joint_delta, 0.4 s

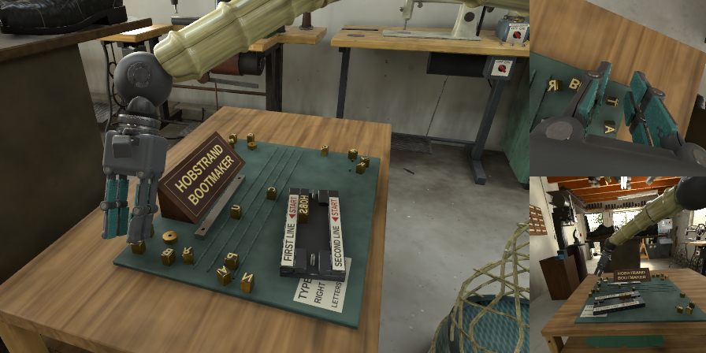R joints 104 -16 38 44 -7 -50 115, 909 341 75, 0 50 -87, 100 1 0, 29. Torso joints 499. Base. Camera 585 729 432, 22 -84 -50, -97 -25 0

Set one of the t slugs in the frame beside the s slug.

R483500497492499503484500 B500500500
